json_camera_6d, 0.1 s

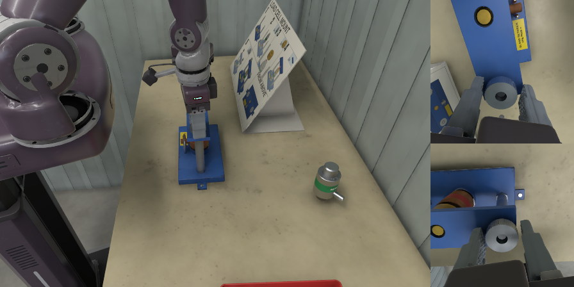R -42 -41 718, 2 74 67, 21 65 -73, 44. L -54 -150 840, 2 74 67, -95 -20 25, 45. Base. Camera 618, -2 -75 -67
{"right": {"position": [-0.042, -0.041, 0.718], "rotation": [0.977, -0.158, 0.141, 0.210, 0.654, -0.726], "gripper": 0.044}, "left": {"position": [-0.054, -0.150, 0.840], "rotation": [-0.314, 0.638, -0.703, -0.949, -0.196, 0.246], "gripper": 0.045}, "base": [0.000, 0.000, 0.000]}

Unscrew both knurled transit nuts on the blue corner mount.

{"right": {"position": [-0.042, -0.041, 0.718], "rotation": [0.954, 0.188, -0.233, -0.298, 0.649, -0.700], "gripper": 0.044}, "left": {"position": [-0.055, -0.151, 0.840], "rotation": [-0.735, 0.463, -0.495, -0.678, -0.481, 0.556], "gripper": 0.045}, "base": [0.000, 0.000, 0.000]}
